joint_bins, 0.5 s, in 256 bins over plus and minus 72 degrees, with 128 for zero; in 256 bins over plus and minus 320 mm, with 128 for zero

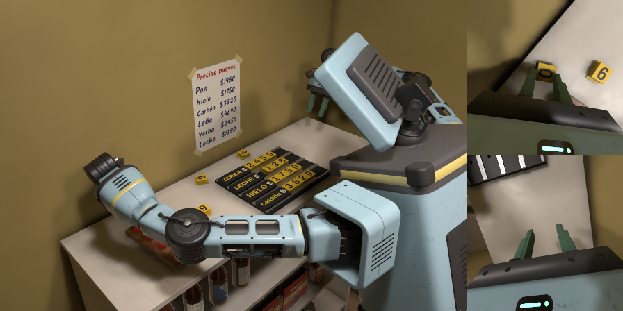R joints 128 34 -95 57 -62 94 -72, 614 -253 114, -5 34 -94, 99 13 0, 44. L joints 107 59 -69 51 -85 91 -60, 586 545 24, 21 -27 -94, -79 -61 0, 33. Torso joints 442. Base. Camera -335 820 766, 70 -50 -52, -59 -81 -1

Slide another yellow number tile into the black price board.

128 128 128 128 128 128 128 101 138 130 124 143 131 133 141 55 128 128 128 128
